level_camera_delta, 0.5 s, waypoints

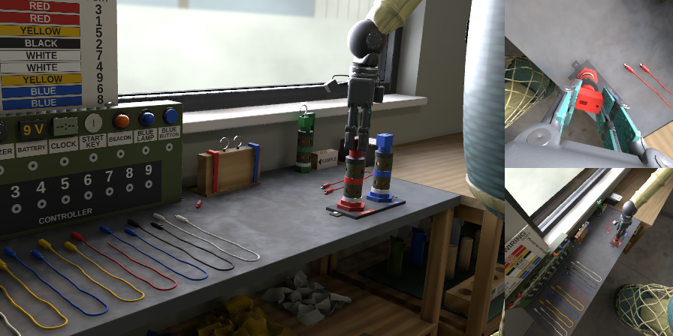R 256 251 1299, 0 100 1, 26 -1 97, 36. Base. Camera 423, 1 24 97, 100 -5 0

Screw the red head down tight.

R502500497499617500464 B500500500
